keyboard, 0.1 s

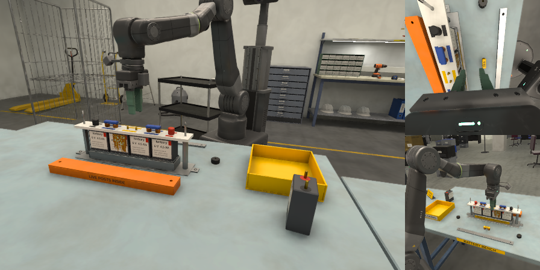R -208 173 716, 0 100 0, 25 0 97, 32. Base. Camera 321, 1 33 94, 100 -3 0

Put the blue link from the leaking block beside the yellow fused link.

> a15 f1 s16
